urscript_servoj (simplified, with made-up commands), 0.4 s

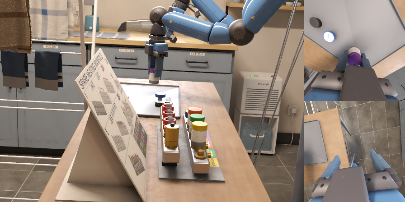R joints 17 12 119 6 -111 -13, 519 -323 1072, 34 0 -94, 0 -100 0, 94. L joints -18 27 76 0 -101 50, 577 53 956, 3 0 -100, 53 -85 2, 39. Torso joints 786. Base. Camera 581 1864 1338, 0 -96 -27, -100 -1 5
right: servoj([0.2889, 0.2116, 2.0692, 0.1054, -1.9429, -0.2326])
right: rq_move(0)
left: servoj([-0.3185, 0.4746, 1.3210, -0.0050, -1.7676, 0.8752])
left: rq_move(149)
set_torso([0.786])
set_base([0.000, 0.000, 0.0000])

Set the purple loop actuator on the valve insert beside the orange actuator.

left: servoj([-0.1801, 0.3598, 1.6760, -0.0096, -1.9274, 0.9640])
left: rq_move(175)
set_base([0.000, 0.000, 0.0003])
